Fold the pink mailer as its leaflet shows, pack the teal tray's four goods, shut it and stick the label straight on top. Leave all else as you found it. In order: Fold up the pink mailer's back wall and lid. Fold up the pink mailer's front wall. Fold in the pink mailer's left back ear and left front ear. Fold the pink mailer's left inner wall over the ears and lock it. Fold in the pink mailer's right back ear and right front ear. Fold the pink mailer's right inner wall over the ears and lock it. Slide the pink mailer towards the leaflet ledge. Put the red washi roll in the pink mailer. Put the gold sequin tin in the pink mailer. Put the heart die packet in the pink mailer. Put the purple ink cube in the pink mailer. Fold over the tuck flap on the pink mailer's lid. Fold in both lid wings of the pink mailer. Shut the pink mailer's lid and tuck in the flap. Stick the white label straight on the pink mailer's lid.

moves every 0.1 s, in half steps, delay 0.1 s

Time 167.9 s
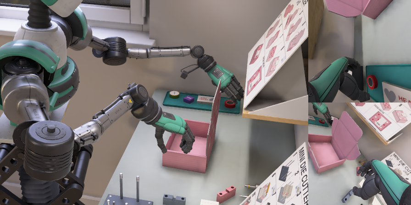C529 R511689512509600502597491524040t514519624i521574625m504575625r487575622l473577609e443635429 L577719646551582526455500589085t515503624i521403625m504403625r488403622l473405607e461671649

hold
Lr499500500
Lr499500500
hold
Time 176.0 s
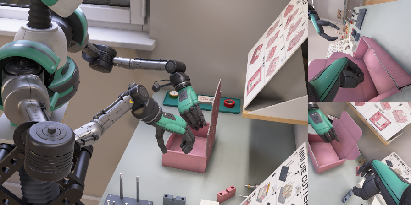C529 R511689511509600502597491524040t514519624i521574625m504575625r487575622l473577609e443635429 L536712576557581487522500597000t516457624i522446626m504450626r488449622l472410609e448681651

hold
L501494550501486498500t500500499i499499500m500498500r499497500
L501490600502472496500t499514501i500488501m499489501r499489501l500499500
L502484631500464494500t499526501i501480501m499472501r497472501l501504501
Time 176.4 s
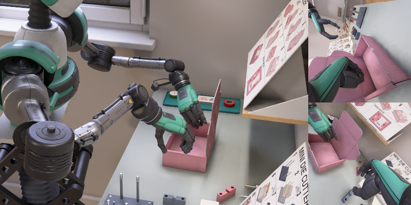C529 R511690511508600502597491524040t514519624i521574625m504575625r487575622l473577609e443635429 L536711585559580493514499599001t516460624i521442626m504446626r487445622l472409609e443679656

L504486630500464494500t499531500i500478500m500470500r498471501l501503501
L521492620500466494500i499481499m500481499r501484499l500501500
L543500609502466496500t500511499i499489499m500491499r501495499
L569510598502468496500i500495499r502496499l500498499
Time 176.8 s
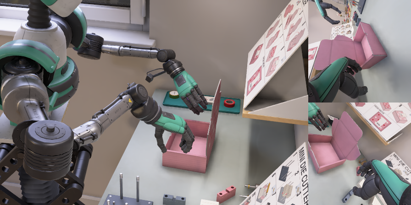C529 R511689512509600502597491524040t514519624i521574625m504575625r487575622l473577609e443635429 L539709607562578505492500600055t515489624i521418626m504418626r487419622l472414610e435673664

L588516591502470496500
L596518586500472494500
L597518584502472494500l499497499
L597520584502470494500
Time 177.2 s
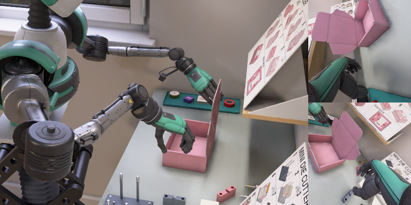C529 R511689512509600502597491524040t514519624i521574625m504575625r487575622l473577609e443635429 L556712626562576518472500596060t515491624i521416625m504416626r488416622l473415610e440674661

L597520584502472496500
L589532587500478496500
L576540582502486496500
L547532552
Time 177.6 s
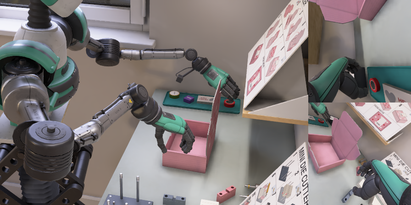C529 R511689512509600502597491524040t514519624i521574625m504575625r487575622l473577609e443635429 L574718644559575529456500590060t515491624i521416625m504416626r488415622l473416611e453675653

hold
L502500501
hold
L498500499500500500500
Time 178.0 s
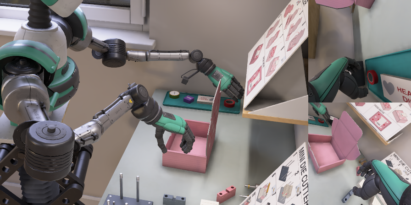C529 R511689512509600502597491524040t514519624i521574625m504575625r487575622l473577609e443635429 L579720649560574530455500589060t515491624i521416625m504416626r488415622l473416611e459674649

L499508502t500499500i500501500m500501500l500498499
L499520508
L496532509l499497499
L498536506
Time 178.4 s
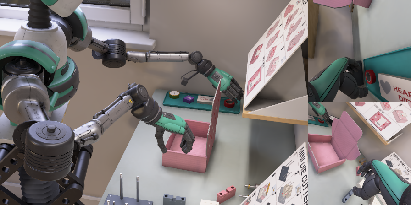C529 R511690512509600502597491524040t514519624i521574625m504575625r487575622l473577609e443635429 L578723650559574530455500589059t515491624i521416625m504416626r488415622l474417611e459674648

L498534499
L500526500
L500518500
L500508500
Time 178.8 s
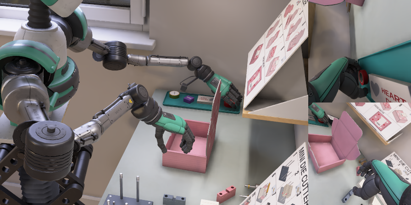C529 R511689512509600502597491524040t514519624i521574625m504575625r487575622l473577609e443635429 L578729650560574530455500589059t515490624i520417625m504417626r488415622l473417611e460675646

hold
hold
Lt500497500i501503500m500503499r500503500l499495498
Lt500495500i501505500m500505499r500505500l499497498
Lt500495500m500505500l499497498
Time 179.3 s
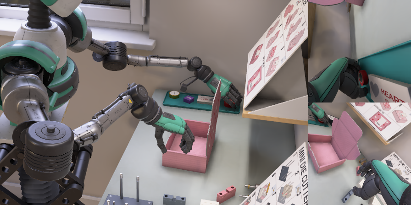C529 R511689512509600502597491524040t514519624i521574625m504575625r487575622l473577609e443635429 L578729650560574530455501589056t515489624i520418625m504418625r488417622l473417611e460675646

Lt500495500i501505500m500504500r500505500l499497498
Lt500496500i501505500m500504500r500505500l499497498
Lt500496500m500505500r500505500l499497498
Lt500496500i501505500m500505500r500505500l499492498
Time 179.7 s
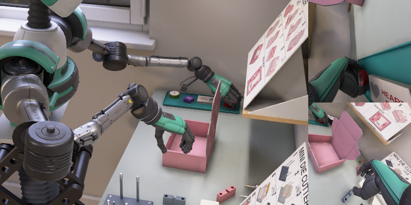C529 R511689511509600502597491524040t514519624i521574625m504575625r487575622l473577609e443635429 L578729649560574530455501589046t515483624i520420625m504424625r488424622l473418611e460676646

Lt500496500m500504500r500505500
Lt500496500m500505500r499505500
Lt500496500i501505500m500502500r499505500
Lt500501500m500499500r500506500
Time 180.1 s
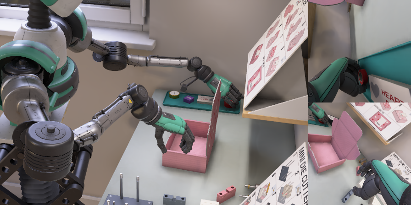C529 R511689511509600502597491524040t514519624i521574625m504575625r487575622l473577609e443635429 L578729650560574530455501589039t515480624i520421625m504429625r487430622l472410609e460676646

Li501505500r500506500
Lr500506500
Lt500501500i501505500r500506500
Lr500506500
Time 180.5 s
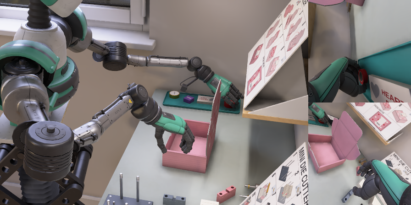C529 R511689511509600502597491524040t514519624i521574625m504575625r487575622l473577609e443635429 L578729650560574530455501589040t515481624i520423625m504428625r487438622l472410609e460676646

Li501505500r500506500
Li501505500r500506500
Li501505500r500506500
Li501506500r500505499l501500500
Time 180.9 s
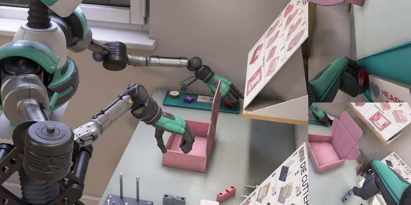C529 R511689511509600502597491524040t514519624i521574625m504575625r487575622l473577609e443635429 L578729649560574530455501589040t515481625i520425626m504428625r487445622l472410609e460676646

Li501506500
Li501504500
Lt501493499i501504499m500501500r500484500
Lt501487498i501506498m500503499
Lt501484497i501509498m501504499
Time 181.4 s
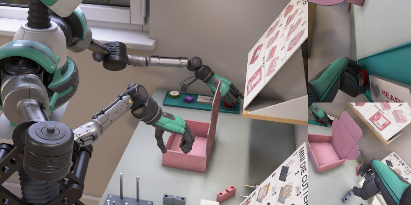C529 R511689511509600502597491524040t514519624i521574625m504575625r487575622l473577609e443635429 L578729650560574530455501589038t515480624i520426626m504428625r487440621l472410609e460676646

Lt501488497i501511498
Lt501488498m500503500r500500501
Lr500501500
hold
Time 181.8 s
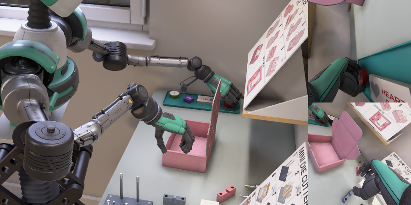C529 R511689512509600502597491524040t514519624i521574625m504575625r487575622l473577609e443635429 L578729650560574530455501589035t515477624i520425625m504431625r487433622l472410609e460675646

hold
hold
L497504501
L497482501
L491458496501502503500
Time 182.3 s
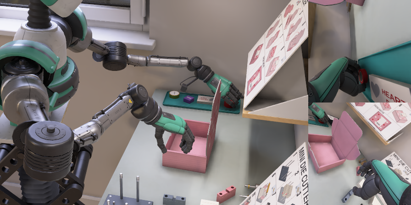C529 R511690512509600502597491524040t514519624i521574625m504575625r487575622l473577609e443635429 L578728650560574530455500589034t515477624i521425625m504432625r488434621l472410609e459675646

L464448467500510500500t501490498m500500499
L428458435500518500500t502493499m500499500
L406466413502524501500t502492498
L402466409502524501500t502490498i499511498m501500500
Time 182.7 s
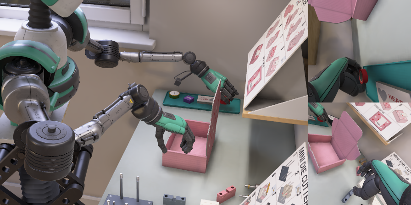C529 R511690512508600502597491524040t514519624i521574625m504575625r487575622l473577609e443635429 L569720642562574526462500592034t515478624i522426625m504432624r488434621l472410609e451676653

L403468410500524500500t502488497
L403470410500524500500t502487497i499511498m500501499
L405468410499526502500i499512498m500502499
L406470409499526502500m500502500
